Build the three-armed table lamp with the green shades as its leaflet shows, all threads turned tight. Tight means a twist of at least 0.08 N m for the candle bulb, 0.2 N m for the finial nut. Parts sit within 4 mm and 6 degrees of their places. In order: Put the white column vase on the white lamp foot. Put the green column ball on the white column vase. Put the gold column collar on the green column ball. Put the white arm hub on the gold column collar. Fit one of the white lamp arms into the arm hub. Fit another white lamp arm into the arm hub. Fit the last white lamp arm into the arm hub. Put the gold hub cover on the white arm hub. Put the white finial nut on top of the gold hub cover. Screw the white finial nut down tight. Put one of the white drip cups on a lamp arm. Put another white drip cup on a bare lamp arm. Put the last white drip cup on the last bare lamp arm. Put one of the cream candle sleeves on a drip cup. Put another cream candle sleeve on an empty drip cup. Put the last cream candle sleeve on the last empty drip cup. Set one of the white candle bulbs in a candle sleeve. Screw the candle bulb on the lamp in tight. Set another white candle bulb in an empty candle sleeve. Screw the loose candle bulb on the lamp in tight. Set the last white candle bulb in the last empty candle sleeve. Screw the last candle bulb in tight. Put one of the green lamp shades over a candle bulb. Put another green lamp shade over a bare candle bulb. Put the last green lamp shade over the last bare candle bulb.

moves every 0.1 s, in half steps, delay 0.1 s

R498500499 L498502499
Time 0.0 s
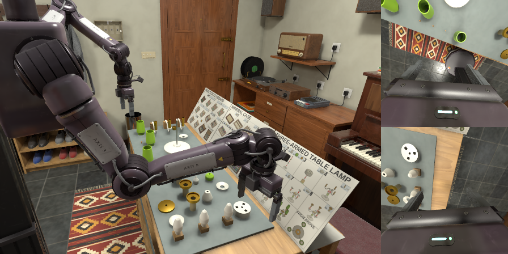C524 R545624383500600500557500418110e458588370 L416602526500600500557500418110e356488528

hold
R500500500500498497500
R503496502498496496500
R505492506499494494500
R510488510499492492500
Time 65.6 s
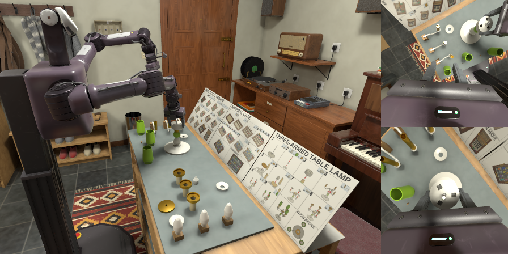C524 R477635558510594533596500473080e458551463 L444586610521598496481500402042e357525603

hold
hold
hold
hold
R496480489
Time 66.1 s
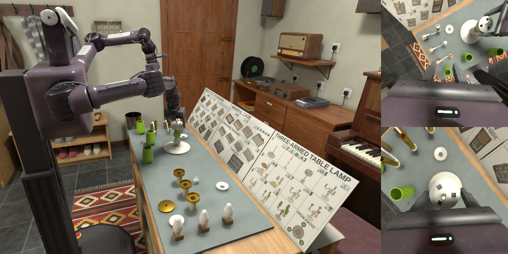C524 R477635558509594533596500473080e458551463 L445586610521598496481500402042e357525603

R495458481
R499446466
R503444451
R511448430499504502500e510464442
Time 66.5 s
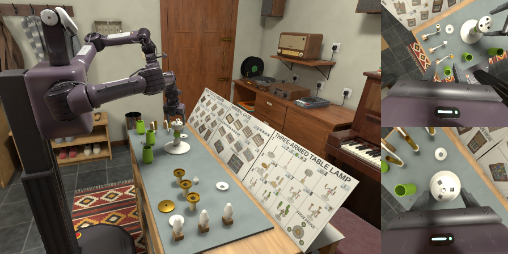C524 R477626553510594533596500473080e460545455 L445586610521598496481500402042e357525603

R519454414496508502500e509466433
R527460404496510502500e507470427
R527460404496510502500
R525464403496510502500
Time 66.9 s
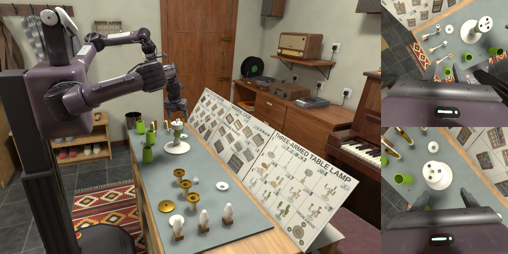C524 R482616534511595531594500467080e461538438 L445586610521598496481500402042e357525603

R526464401496510502500
R526464401496510502500
R526464401496510502500
R526466401496510502500e482482435
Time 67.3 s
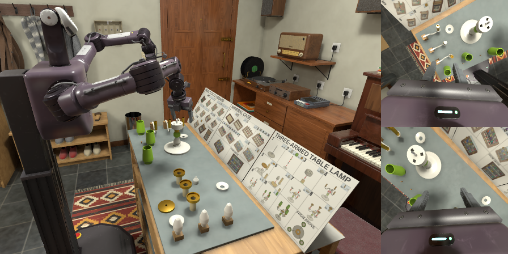C524 R488607513512595527592500460080e460536420 L445586610521598496481500402042e357525603

R528466403496510502500e474470439
R528466403496510502500e470468444
R526466401496510502500e465466447
R526468401496510502500e466472453
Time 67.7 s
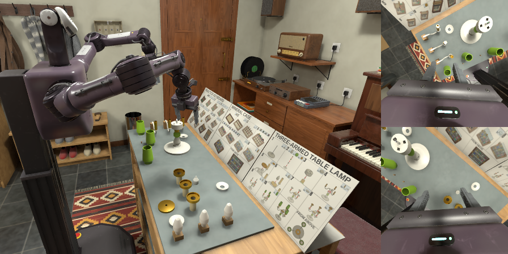C524 R495599491512596524588500453080e453529406 L445586610521598496481500402042e357526603

R526468401496510502500e466474459
R527470400496510502500e468480463
R527470400496510502500e473490466
R528472403496510502500e475488473
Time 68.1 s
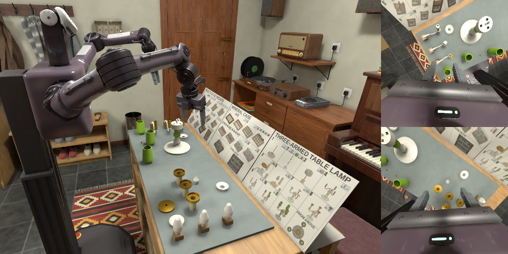C524 R501592470513597521585500447080e445526395 L445586610521598496481500402042e357526603

R527474404496510502500e475482480
R526478408496508502500e479488484
R521482418497508500500e486494489
R515492438
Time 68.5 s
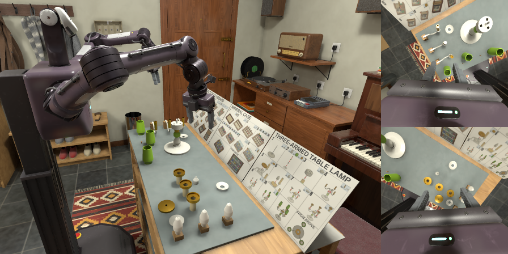C524 R507586449512598518581500441080e440524390 L445586610521598496481500402042e357526603

R510502457
R506504479
hold
hold
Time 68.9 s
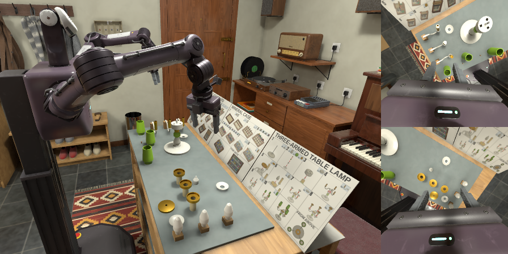C524 R510586442513598517580500440080e439525388 L445585610521598496481500402042e357526603

hold
hold
hold
hold
R496502502
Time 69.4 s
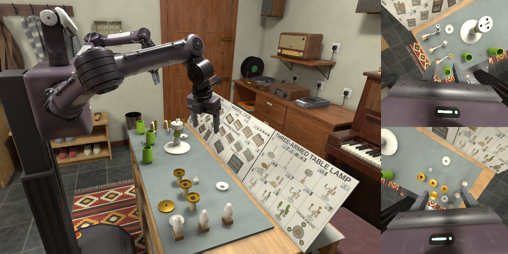C524 R510586442513598517580500440080e439525388 L445585610521598496481500402042e357526603

hold
hold
hold
R497500498 B500503498
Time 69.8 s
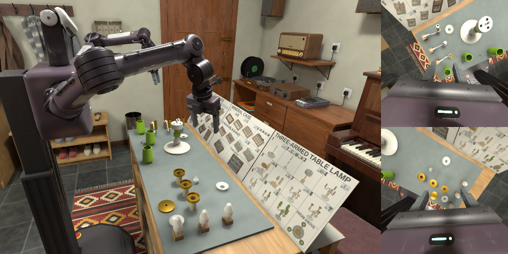C524 R510586442513598517580500440080e439525388 L445586610521598496481500402042e357526603

B499511493
B498523486
B498536480
B498546475
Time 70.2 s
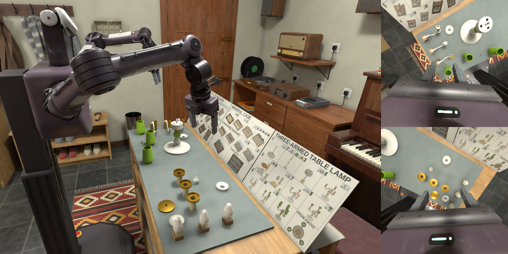C524 R506586442513598517578501437080e432525393 L446585612520598496478501402042e358526612

B498552471
B498555469
L500500497500502500500 B498555468
L501500493 B498553469
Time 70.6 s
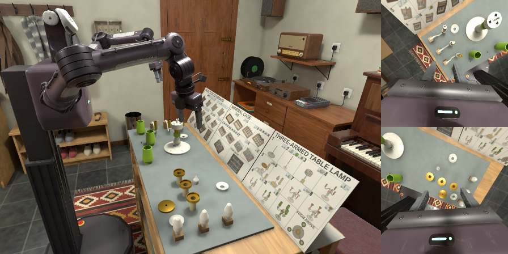C524 R493585452515598515572500431080e415525409 L448586627520598494470500405042e361526633

B498547472
B498539477
B498530483
B499518490
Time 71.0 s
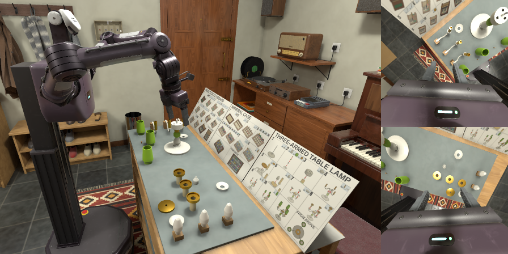C524 R483585459516598514566500425080e402525421 L452586637519598492461500408042e365526648

hold
hold
hold
hold
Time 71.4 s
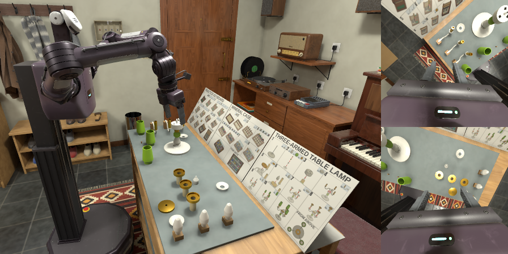C524 R482586459516598514565500424080e401525422 L453585637519598492460500408042e366525649

hold
hold
hold
hold
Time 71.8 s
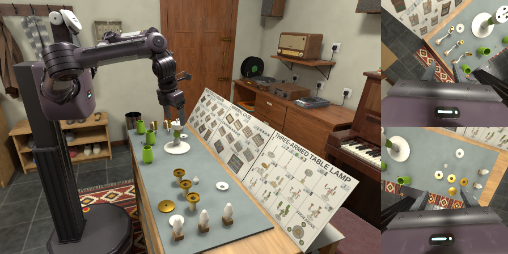C524 R481586460516598514565500424080e401525422 L453586638519598492460500408042e366526650

hold
hold
L496518495500504500489
L495536491500510503500
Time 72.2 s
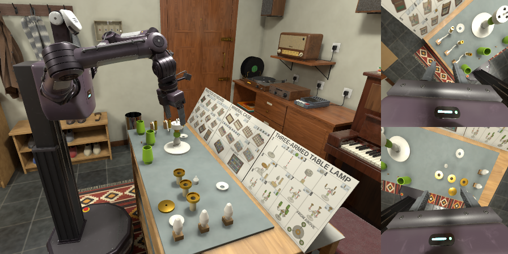C524 R481586460516598514565500424080e401525422 L453586637519598492460500408042e366526650

L496558489504518505500
L497574488505526506500
L498584486505532509500
L499586484505534509500e538506487
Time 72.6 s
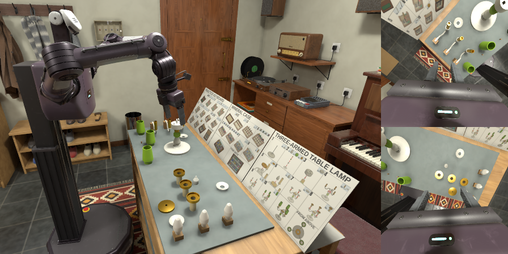C524 R481586460516598514565500424080e401525422 L453600635513599492446500416031e371530650

L499588484507534508500e541506484
L498588483509534507500e545514484
L498588486509534507500e547528488
L500586487508534506500e547534488
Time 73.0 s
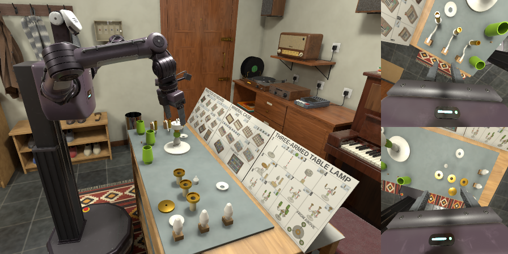C524 R481586460516598514565500424080e401525422 L453619631504600495426500433031e380533647

L500588490509534505500e544540489
L501586488509534505500e543546488
L500580490509530505500e537544488
L499572492508526503500e533540487
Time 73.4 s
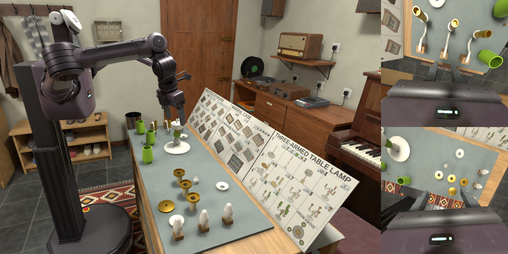C524 R481586460516598514565500424080e401525422 L454638629499600501411500455031e388543645

L499556494504518501500e525536491
L498540496503510500500e514526495
L498522499
hold
